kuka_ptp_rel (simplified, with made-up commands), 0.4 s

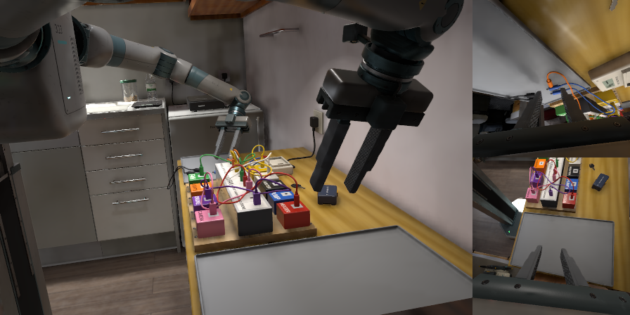R joints 100 62 -108 92 120 -80 -66, 561 -374 211, -18 39 -90, 98 4 -18, 46. L joints 75 59 -106 65 -45 88 -130, 501 438 50, -41 -60 -69, 82 -57 0, 46. Torso joints 711. Base. Camera 334 -862 400, 16 95 -26, 98 -18 -6

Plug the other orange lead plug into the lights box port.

L: PTP_REL {A1 -3.06, A2 0.68, A3 0.53, A4 -0.35, A5 1.99, A6 -4.30, A7 0.92}
L: GRIP(16.5)
